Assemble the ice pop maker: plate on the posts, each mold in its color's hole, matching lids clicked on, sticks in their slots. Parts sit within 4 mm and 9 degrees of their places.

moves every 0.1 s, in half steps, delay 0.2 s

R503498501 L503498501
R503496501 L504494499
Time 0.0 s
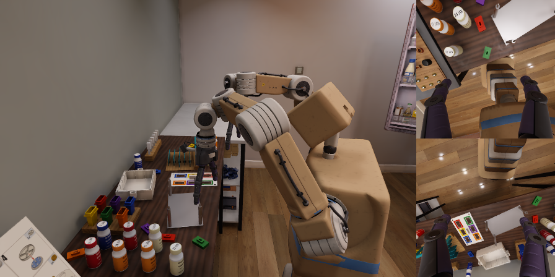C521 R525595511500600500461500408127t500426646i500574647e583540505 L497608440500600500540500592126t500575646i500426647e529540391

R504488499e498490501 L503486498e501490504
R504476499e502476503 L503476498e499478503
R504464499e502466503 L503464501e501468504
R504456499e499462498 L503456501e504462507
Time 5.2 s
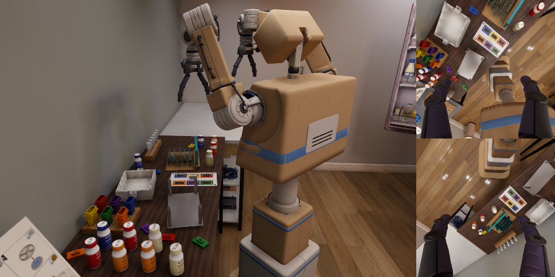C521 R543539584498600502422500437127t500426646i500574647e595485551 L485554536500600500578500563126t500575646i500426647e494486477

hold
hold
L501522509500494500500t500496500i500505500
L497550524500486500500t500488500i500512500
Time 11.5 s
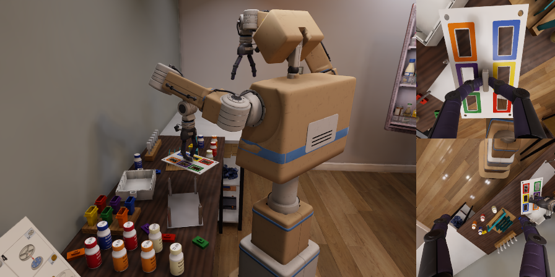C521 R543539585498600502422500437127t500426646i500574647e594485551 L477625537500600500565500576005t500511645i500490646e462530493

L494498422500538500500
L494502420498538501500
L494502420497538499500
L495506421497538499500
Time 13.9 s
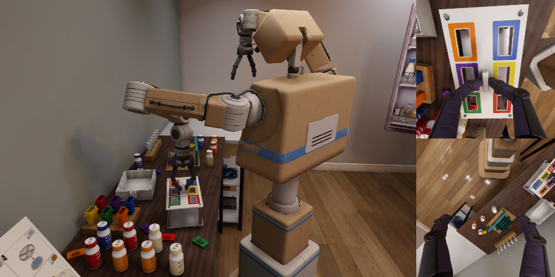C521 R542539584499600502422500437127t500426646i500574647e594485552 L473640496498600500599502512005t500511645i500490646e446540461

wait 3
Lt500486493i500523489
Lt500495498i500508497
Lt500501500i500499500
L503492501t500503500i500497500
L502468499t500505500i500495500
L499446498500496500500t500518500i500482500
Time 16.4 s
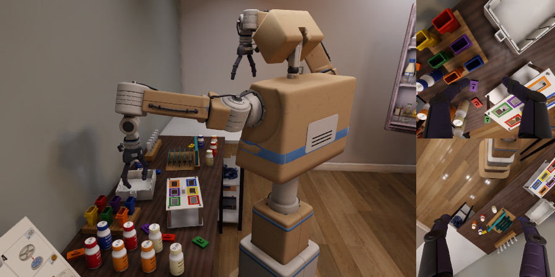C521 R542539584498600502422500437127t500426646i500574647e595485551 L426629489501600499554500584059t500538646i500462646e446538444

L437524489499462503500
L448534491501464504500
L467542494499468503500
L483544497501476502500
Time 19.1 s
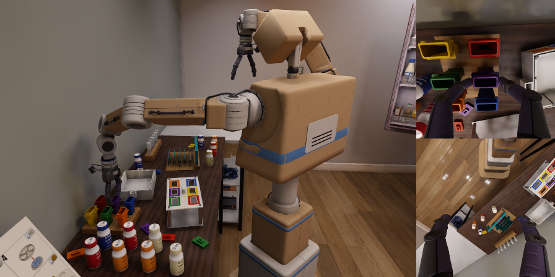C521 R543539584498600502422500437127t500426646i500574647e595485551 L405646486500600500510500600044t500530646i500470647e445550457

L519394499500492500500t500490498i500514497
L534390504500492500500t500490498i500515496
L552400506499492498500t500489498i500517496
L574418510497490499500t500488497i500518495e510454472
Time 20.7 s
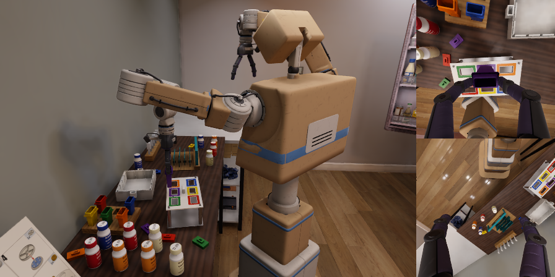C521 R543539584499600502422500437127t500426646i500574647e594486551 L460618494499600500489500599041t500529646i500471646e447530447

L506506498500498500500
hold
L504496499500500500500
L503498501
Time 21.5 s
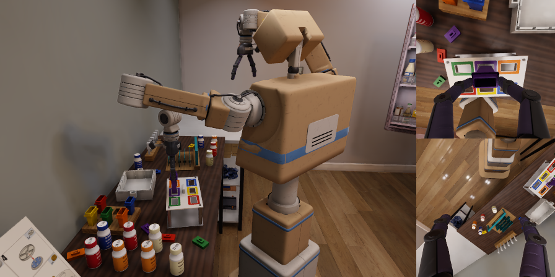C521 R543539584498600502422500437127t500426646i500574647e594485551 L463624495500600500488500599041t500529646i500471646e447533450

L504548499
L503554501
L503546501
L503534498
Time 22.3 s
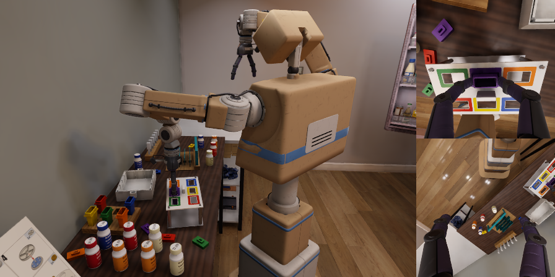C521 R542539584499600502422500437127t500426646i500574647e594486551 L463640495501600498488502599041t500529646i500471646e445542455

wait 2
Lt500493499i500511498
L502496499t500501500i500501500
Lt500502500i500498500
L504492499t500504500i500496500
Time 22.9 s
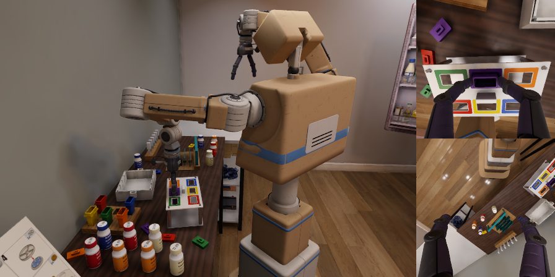C521 R543539584498600502422500437127t500426646i500574647e594486551 L463641495501600498488502599041t500528646i500471646e445543455

L502474499501502502500t500508500i500491500
L496454498t500508500
L482454491499502506500t500505500i500495500
L466464485498504508500
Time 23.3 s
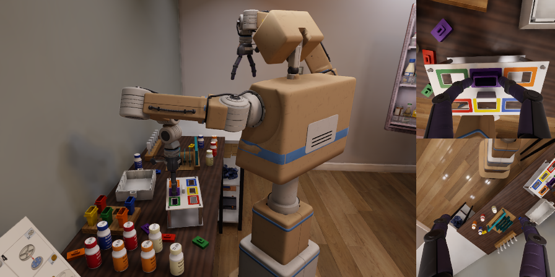C521 R542539584499600502422500437127t500426646i500574647e594486551 L463639495500600499488501599051t500534646i500466647e445542454

L442474479498506511500
L423480472499506513500
L412484465498506516500
L405488463500508517500
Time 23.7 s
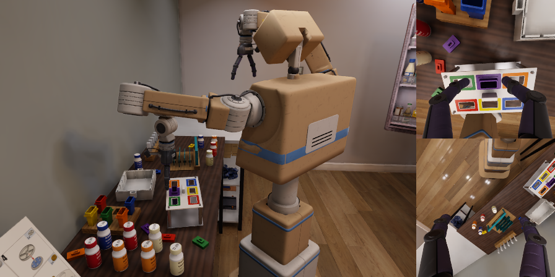C521 R543539584498600502422500437127t500426646i500574647e594486551 L455632492495600498491501600060t500538646i500462647e446539448

L399488462500508517500
L399490462501508519500e506502462
L401492461501508519500
L399492462501510519500
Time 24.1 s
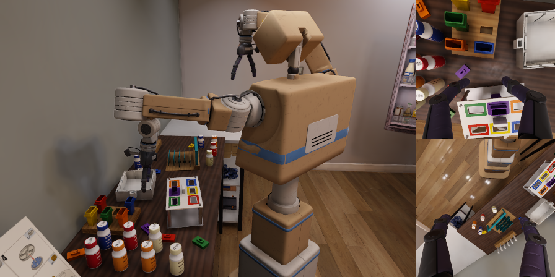C521 R542539584499600502422500437127t500426646i500574647e594486551 L435630485485599499496501600060t500538646i500462647e446540437

L399494462501510519500
L401496463501508519500
L402506465502508521500e502526482
L413516467501508519500e501530487
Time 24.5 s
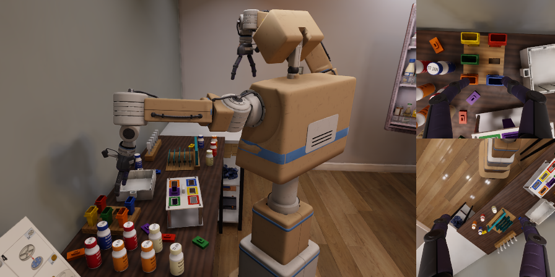C521 R542539584498600502422500437127t500426646i500574647e594485552 L413629476473596500503500600060t500538646i500462647e448541430

L431528472501506516500
L448538480502506513500
L471544488501504512500
L488544496502504511500
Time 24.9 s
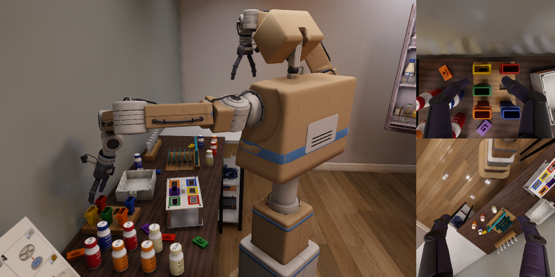C521 R542539584498600502422500437127t500426646i500574647e595486552 L394633469463593503508500600060t500538646i500462647e448546427

L498526501
L503508501
hold
hold
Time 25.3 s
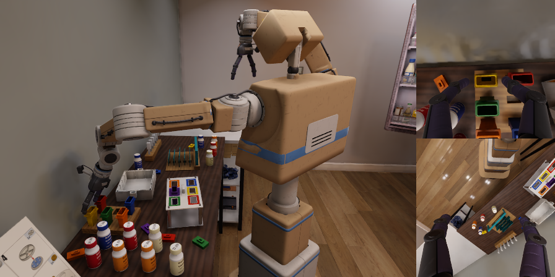C521 R542539585498600502422500437127t500426646i500574647e595485552 L389641468457590504510500599060t500538646i500462647e448550427

L504508499t500495500i500505500
L504520499
L503520501t500495500i500505500
L503512501t500495500i500505500
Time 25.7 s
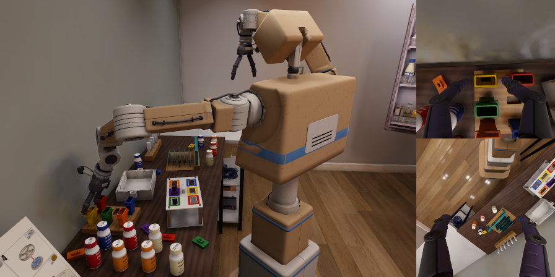C521 R543539584498600502422500437127t500426646i500574647e595485552 L389643468457590505510500599059t500537646i500462647e448550427

L504504499t500495500i500505500
Lt500495500i500505500
Lt500499500i500501500
L503492501500498500500t500495499i500508498
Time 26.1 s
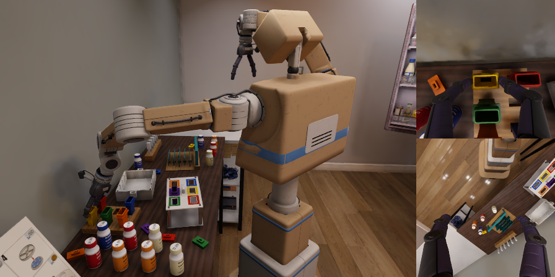C521 R542539584499600502422500437127t500426646i500574647e595486552 L389646468457590504510500599046t500531646i500468647e448551429

L503468501i500510498
L503442501500496500500t500493499i500511498
L504436499501484502500t500492498i500511498
L506444501500470500500t500491498i500512497
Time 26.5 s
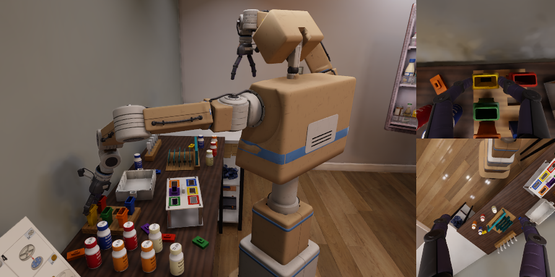C521 R542539584499600502422500437127t500426646i500574647e595486551 L389643468457590504509500600043t500530646i500470647e448551428

L507450503498462501500t500490498i500514497
L511450505498460501500t500489497i500515496
L513450505500460500500t500488497i500517496
L516450506499460498500i500518495
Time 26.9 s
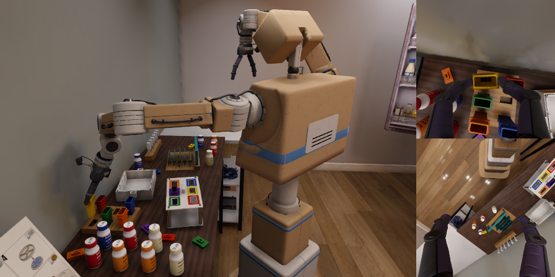C521 R543539584499600502422500437127t500426646i500574647e595486552 L389632468456590495488500599042t500529646i500470647e448547429

L520452508499462498500t500487496i500520494
L524454508497462499500e496468551
L528458510498462501500t500486496i500521494e498462554
L532460512500460500500e501460555
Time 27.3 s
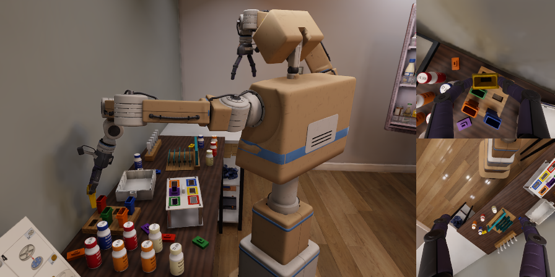C521 R542539584499600502422500437127t500426646i500574647e595485551 L393622469460590483460499592041t500528646i500471647e446543437

L537466511499460498500e505458557
L539470512499462498500e509454559
L542474513500462500500e512456557
L545478513500460500500e514464556
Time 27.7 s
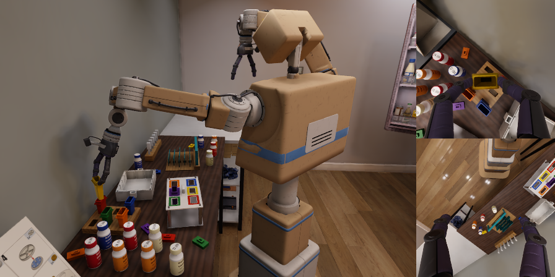C521 R542539585499600502422500437127t500426646i500574647e595485552 L399615471467590473436500577041t500528646i500471647e446534447

L547484512500460500500e512474554
L548488514500460500500e512482550
L548492514499462498500e512488550
L548494514499462498500e512490547
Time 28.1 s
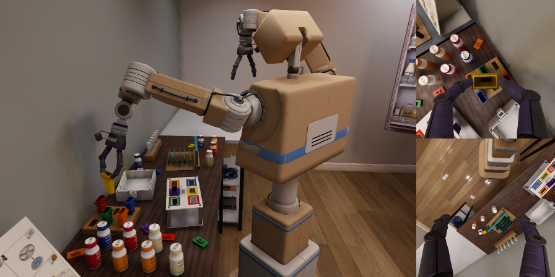C521 R543539584499600502422500437127t500426646i500574647e594486551 L408611474475590464417499556041t500528646i500471647e449526457

L546496515500462500500e512494543
L548496514500460500500e511496538
L548498514502460499500e508500533
L549500515502462499500e507500524
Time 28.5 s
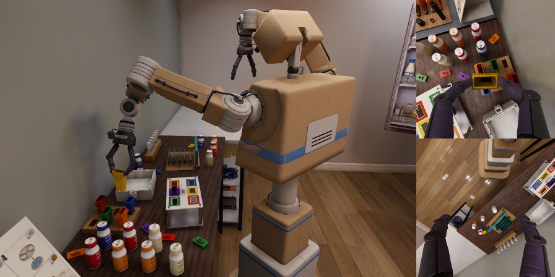C521 R542539584499600502422500437127t500426646i500574647e594486551 L418611477486590459405499531041t500528646i500471647e451523465

L551500514502462499500e506502523
L549498513500462500500e506502520
L547496512500462500500e506502520
L547496512499462498500e505502518
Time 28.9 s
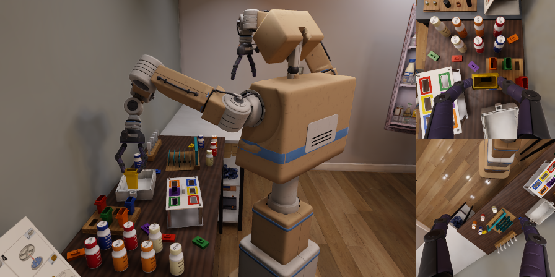C521 R542539584499600502422500437127t500426646i500574647e595485551 L428611480499590457400500502041t500528646i500471647e453522470

L547496512499460498500e505502514
L547496512500460500500e501502509
L547496512500462500500e501500502
L547498512502462499500e500498500
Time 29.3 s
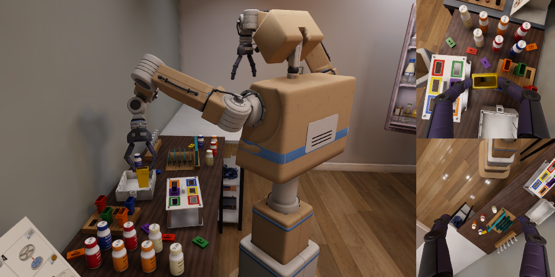C521 R542539584499600502422500437127t500426646i500574647e594485551 L437611483511590458403499474041t500528646i500471647e454522472

L547498512502462499500e499498496
L547496512500462500500e500496493
L549496513500460500500e495500486
L548498511500460500500e491506480
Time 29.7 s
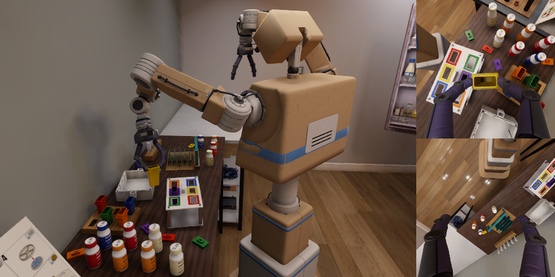C521 R542539584499600502422500437127t500426646i500574647e594486551 L447611486522590463414499448041t500528646i500471647e454521470

L548498511502460499500
L547498512501462497500
L547500512499462498500
L548500511500460500500
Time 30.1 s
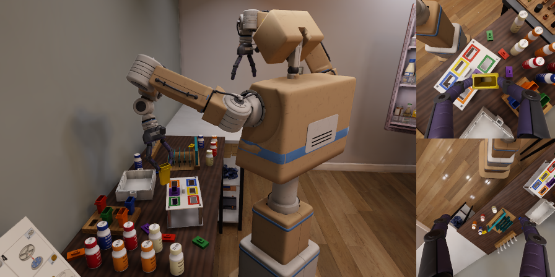C521 R543539584499600502422500437127t500426646i500574647e594486551 L456611489532590471433500426041t500528646i500471647e452522465

L548502511500460500500
L547502512502462499500
L547504512502462499500
L547508512500460500500
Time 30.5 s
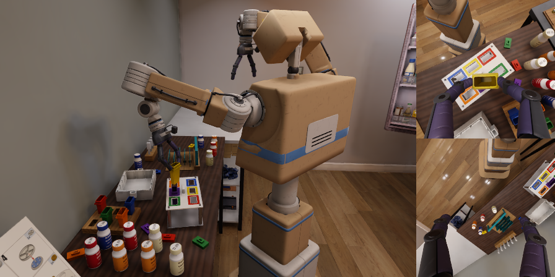C521 R543539584499600502422500437127t500426646i500574647e594486551 L466612492539590480456499410041t500528646i500471647e449525457

L547512512500460500500
L546516510500460500500
L540522509502460499500
L536528507502462499500
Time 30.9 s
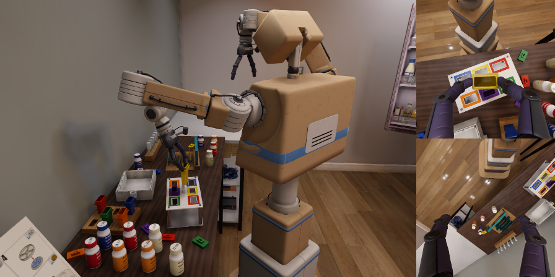C521 R543539584499600502422500437127t500426646i500574647e594486551 L475615495542590492483500402041t500528646i500471647e447531450

L524532503500468500500
L513532501500476500500
L506520501502486499500
hold
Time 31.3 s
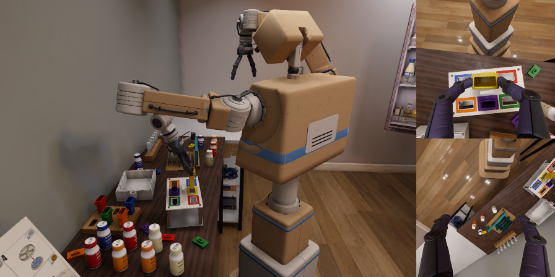C521 R543539584499600502422500437127t500426646i500574647e594486551 L481621497543590503508499400041t500528646i500471647e446537444

hold
hold
L503504498
L504512495501500502500
L504526495
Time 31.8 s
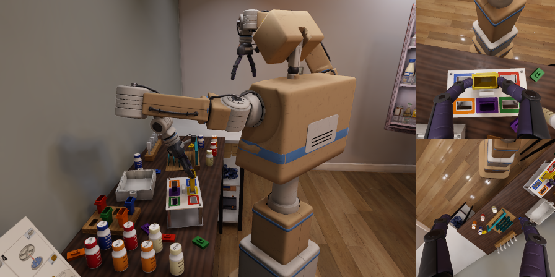C521 R543539584499600502422500437127t500426646i500574647e594486551 L481623497543590505512500401041t500528646i500471647e446539443

L503538498
L503548501
L503552501
L503546501
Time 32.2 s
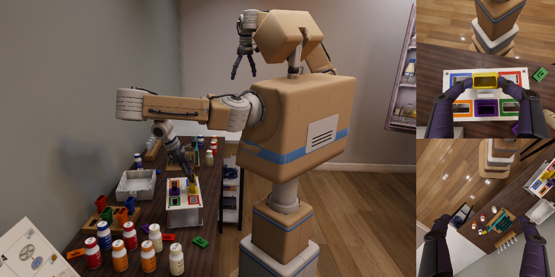C521 R543539584498600502422500437127t500426646i500574647e594486551 L481629497543590506512501401041t500528646i500471647e445542443

L503534498
L503524498501500502500
L504514499
L503506501
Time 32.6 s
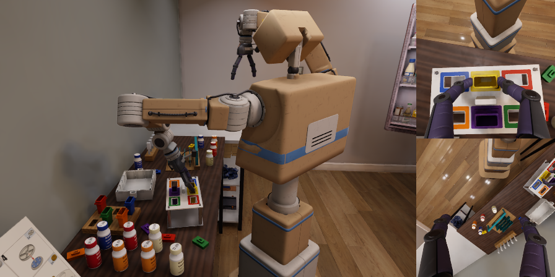C521 R542539584499600502422500437127t500426646i500574647e594486551 L481639497543590506512501401041t500528646i500471647e445547446

hold
hold
hold
L502500499t500493499i500511498
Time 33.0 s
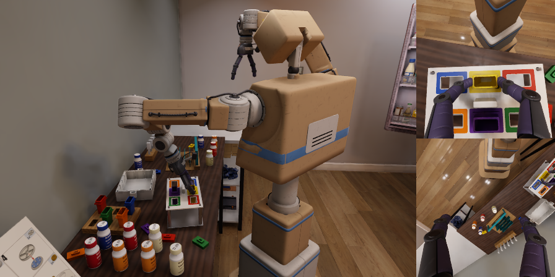C521 R543539584498600502422500437127t500426646i500574647e594486551 L481641497543590506512501401041t500528646i500471647e445548447

L502498499t500499500i500501500
Lt500502500i500498500
L502496499t500504500i500496500
L502476499499500503500t500510500i500492500
L499456498499502503500t500510500i500492500
L485454496499504506500t500506500i500495500
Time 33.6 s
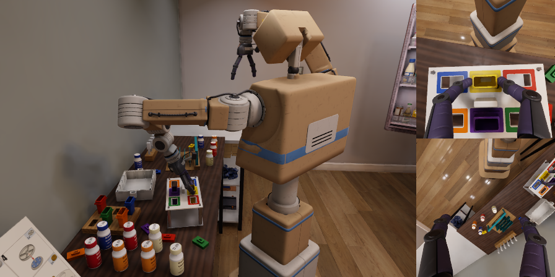C521 R542539584499600502422500437127t500426646i500574647e594486551 L481641497543590506512501401046t500530646i500468647e445548447

L468464492498504508500i500499500
L447472490499506513500
L429478485498506516500
L416482482497508517500
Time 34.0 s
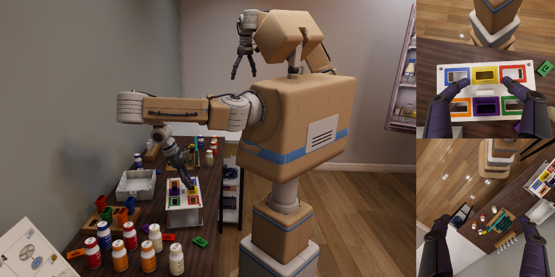C521 R543539584498600502422500437127t500426646i500574647e594486551 L477633496539592505510501400061t500539646i500461647e445544444

L407484480498510518500e502480499
L402486479499510520500e503478505
L401490478498510523500
L399494479498510523500
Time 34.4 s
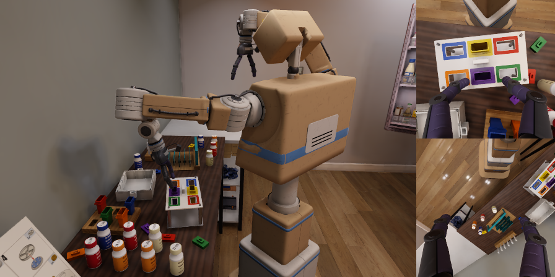C521 R542539584499600502422500437127t500426646i500574647e594486551 L459630492529596502504501400061t500539646i500462647e446540442

L402498479499510520500
L406506479499508520500
L418516483499508520500
L434528484501508519500
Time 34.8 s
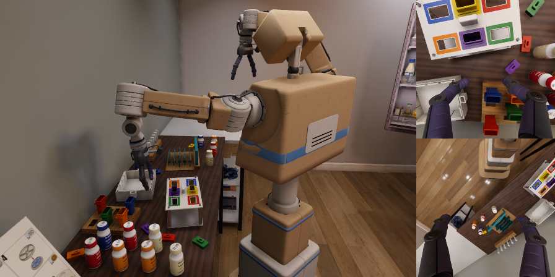C521 R543539584498600502422500437127t500426646i500574647e594486551 L437629488515599500497501400061t500539646i500462647e446538442

L452538489501506516500e496530508
L471544493501504512500e496538508
L491542497501504509500e497530507
L499526498e498520501
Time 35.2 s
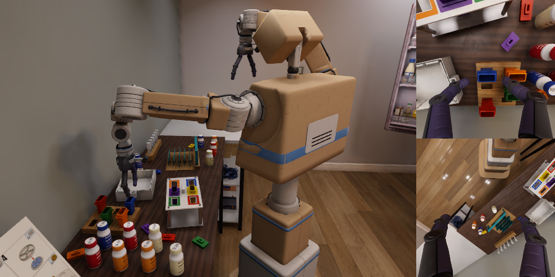C521 R542539584498600502422500437127t500426646i500574647e595485551 L422635484504600500492500400061t500539646i500462647e445541443

L502506499501500504500e499508503
hold
hold
L504510499t500495500i500505500
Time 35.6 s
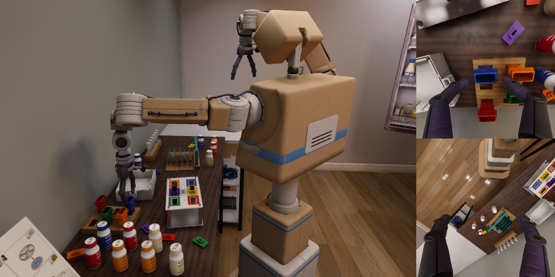C521 R542539584499600502422500437127t500426646i500574647e594486551 L420642484500600500490500400061t500539646i500462647e445545443

L503522501
L503520501t500495500i500505500
L503512501t500495500i500505500
L504504499t500495500i500505500
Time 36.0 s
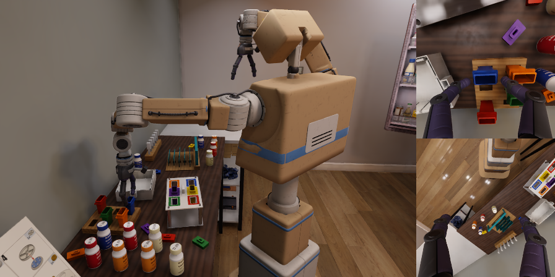C521 R543539584499600502422500437127t500426646i500574647e595485552 L420644484500600500490500400054t500536646i500465647e445546444

Lt500495500i500505500
Lt500495500i500506500
L503492501t500496499i500507498
L503466501t500495498i500510497
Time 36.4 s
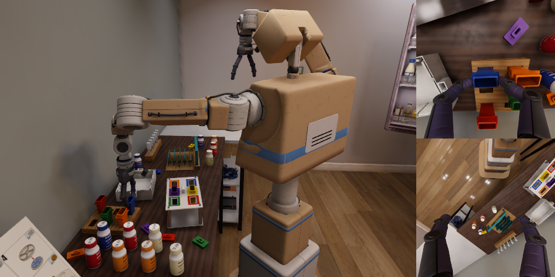C521 R542539584499600502422500437127t500426646i500574647e595485552 L420646484500600500490500400045t500531646i500469647e445547445

L503436501t500492498i500512497
L510410501500498500500t500491498i500512497
L515394504500494500500t500490498i500513497
L527392511500492500500t500490498i500515497e507454496
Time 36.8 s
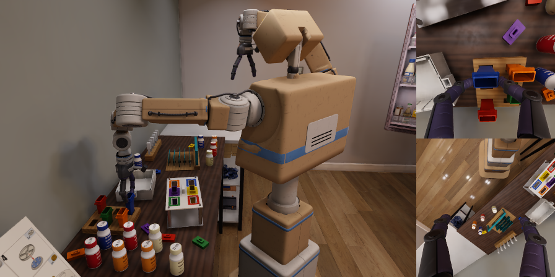C521 R542539584499600502422500437127t500426646i500574647e595485552 L420640484499600500490500400043t500530646i500471646e445545443

L541400518499492498500t500489497i500516496e509444503
L561416529499494498500t500488497i500518495e512440514
L578432537499492498500e513440520
L591454542499492498500t500487496i500520494e512452528
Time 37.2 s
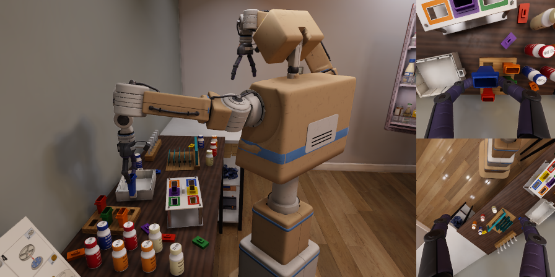C521 R543539584499600502422500437127t500426646i500574647e595485552 L425619487499600501495501400042t500529646i500471647e447535440

L601474546499492498500e507468539
L603490549499492498500e504480548
L602500547499492498500e505484557
L603506549501494497500
